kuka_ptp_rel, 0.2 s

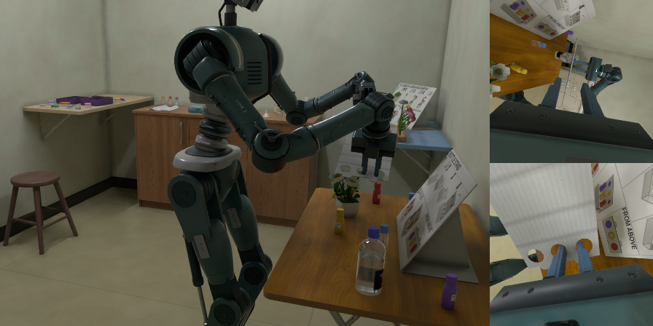R joints 45 24 -41 92 -113 96 -43, 482 -79 252, -4 42 -90, 100 -2 -5, 21. L joints 21 42 -8 110 -84 78 40, 451 170 366, 22 -85 -47, 5 -48 88, 38. Torso joints 471. Base. Camera 542 -1323 576, -32 91 -25, 94 33 2

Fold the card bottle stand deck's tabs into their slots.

R: GRIP(0.0)
L: PTP_REL {A1 -0.85, A2 -2.84, A3 -1.78, A4 -1.27, A5 -1.08, A6 -2.55, A7 -2.53}
